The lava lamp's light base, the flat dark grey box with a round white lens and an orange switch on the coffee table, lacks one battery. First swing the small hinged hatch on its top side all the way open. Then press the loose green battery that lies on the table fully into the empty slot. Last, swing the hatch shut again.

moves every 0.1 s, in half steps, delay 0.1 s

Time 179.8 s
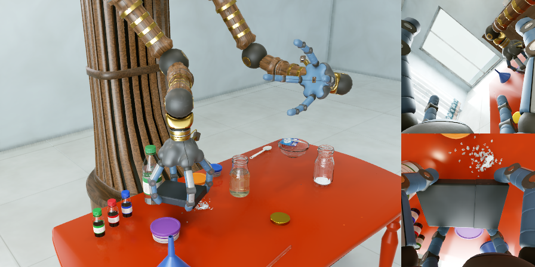C522 R483655514500600500536500407130t500422679i574496679m495571679r427503679e473579618 L573581566426476437433515573196t500610679i610500679m500390679r390500679e555586686

R509456493503500497500
R516438492503500497500
R519428490503500497500
R521424491503502497500
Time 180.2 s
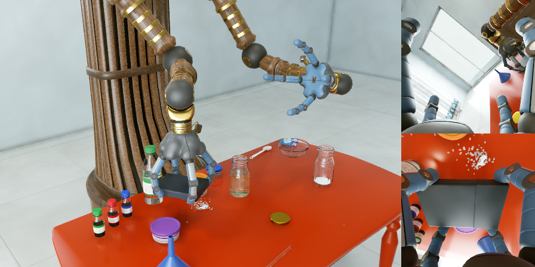C522 R486647513501600501536501407130t500422679i574496679m495571679r427503679e477576616 L573581566426476437433515573196t500610679i610500679m500390679r390500679e555586686

R521426491505502498500 L497498501
R526428495506500496500e538466476
R526430500507502492500e544456477
R532430506516504487500e566430466
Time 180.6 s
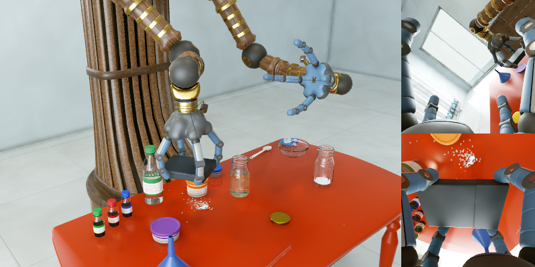C522 R491630511504600505535503406130t500422679i574496679m495571679r427503679e484570611 L573581566426476437433515573196t500610679i610500679m500390679r390500679e555586686

R533432509525506482500e583400450
R537436511526506478500e572400445
R538438513526506478500e546424450
R536440517525504480500e531442454
